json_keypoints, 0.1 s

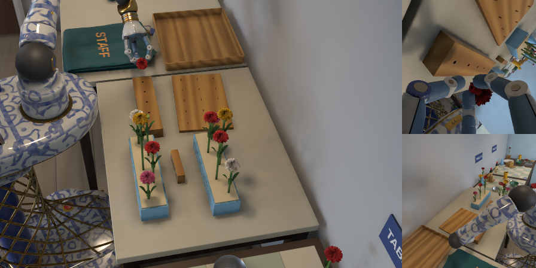R 444 110 107, -17 -76 -63, -14 -62 77, 13, tips 0 -14 145, 14 7 145, -12 6 145. Base. Camera -184 -1195 1225, 40 57 -72, 84 -54 4
{"arm": {"points": [463.9, 200.3, 182.9, 446.3, 119.7, 94.1, 441.7, 99.3, 119.7], "thumb": [0.0, -14.4, 144.7], "index": [13.7, 6.9, 145.1], "middle": [-12.2, 6.4, 144.7]}, "base": [0.0, 0.0, 0.000]}

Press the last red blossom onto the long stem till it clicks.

{"arm": {"points": [464.1, 199.9, 182.9, 446.0, 118.3, 95.4, 442.0, 99.9, 118.5], "thumb": [0.0, -14.3, 144.7], "index": [11.2, 6.6, 144.3], "middle": [-9.6, 6.0, 144.3]}, "base": [0.1, 0.0, 0.000]}
